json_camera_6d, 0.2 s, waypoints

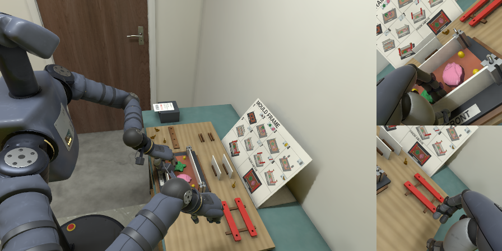R 48 280 725, -7 78 62, 90 -22 37, 33, tips 15 23 125, 24 71 126, 6 71 126, -10 41 66, -22 39 59. L -94 188 1003, 4 77 64, -98 15 -12, 19, tips 15 -29 124, 23 -63 125, 6 -64 125, -10 -40 63, -21 -39 59. Base. Camera 847, 7 -78 -62
{"right": {"position": [0.048, 0.280, 0.725], "rotation": [-0.422, -0.585, 0.693, 0.904, -0.216, 0.368], "gripper": 0.033, "thumb": [0.015, 0.023, 0.125], "index": [0.024, 0.071, 0.126], "middle": [0.006, 0.071, 0.126], "ring": [-0.010, 0.041, 0.066], "little": [-0.022, 0.039, 0.059]}, "left": {"position": [-0.094, 0.188, 1.003], "rotation": [0.186, 0.621, -0.762, -0.982, 0.146, -0.121], "gripper": 0.019, "thumb": [0.015, -0.029, 0.124], "index": [0.023, -0.063, 0.125], "middle": [0.006, -0.064, 0.125], "ring": [-0.010, -0.040, 0.063], "little": [-0.021, -0.039, 0.059]}, "base": [0.000, 0.000, 0.000]}

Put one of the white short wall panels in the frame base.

{"right": {"position": [0.048, 0.280, 0.725], "rotation": [-0.421, -0.585, 0.693, 0.904, -0.216, 0.368], "gripper": 0.033, "thumb": [0.015, 0.023, 0.125], "index": [0.023, 0.072, 0.126], "middle": [0.006, 0.071, 0.125], "ring": [-0.010, 0.041, 0.065], "little": [-0.021, 0.039, 0.059]}, "left": {"position": [-0.093, 0.179, 0.995], "rotation": [0.186, 0.621, -0.761, -0.982, 0.146, -0.121], "gripper": 0.020, "thumb": [0.015, -0.029, 0.124], "index": [0.024, -0.064, 0.125], "middle": [0.006, -0.064, 0.126], "ring": [-0.010, -0.040, 0.065], "little": [-0.021, -0.039, 0.059]}, "base": [0.000, 0.000, 0.000]}
